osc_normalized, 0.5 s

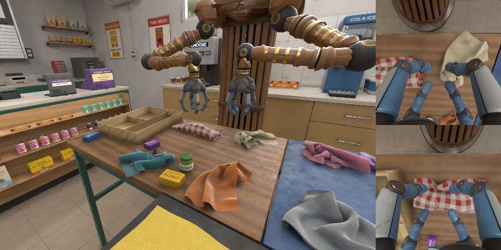R 419 -124 118, 0 0 -100, 71 71 0, 76, tips 0 -48 179, 47 0 179, 0 47 179, -47 0 179. L 401 144 138, 0 0 -100, -71 71 0, 50, tips 0 35 179, 35 0 179, 0 -35 179, -35 0 179. Base. Camera 1256 401 391, -77 -53 -36, -56 83 -2

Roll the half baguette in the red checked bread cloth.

[0.100, 0.074, -0.002, 0.000, 0.004, 0.000, 0.10, 0.000, -0.039, 0.000, 0.033, 0.000, 0.000, 0.000, 0.033, 0.001, -0.033, 0.000, 0.001, 0.039, 0.250, -0.003, 0.000, 0.000, 0.000, 0.45, 0.000, 0.006, 0.000, 0.013, 0.000, 0.000, 0.000, -0.006, 0.000, -0.013, 0.000, 0.000, 0.000, 0.000, 0.000]
